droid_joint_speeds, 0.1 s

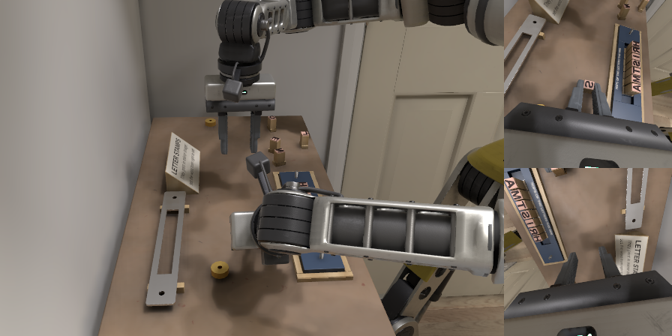R joints 66 58 -64 105 -101 98 -26, 434 -281 102, 0 0 -100, 93 -36 0, 40. L joints 67 2 -83 51 -65 64 -78, 470 -128 29, -27 -68 -68, -93 37 0, 17. Torso joints 386. Base. Camera 751 329 468, -42 -75 -51, -88 48 2

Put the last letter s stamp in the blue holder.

[0.00, 0.00, 0.00, 0.00, 0.00, 0.00, 0.00, 0.63, 0.07, 0.05, 0.01, 0.13, 0.00, 0.02, 0.11, 0.87, 0.001, 0.000, 0.000, 0.00]
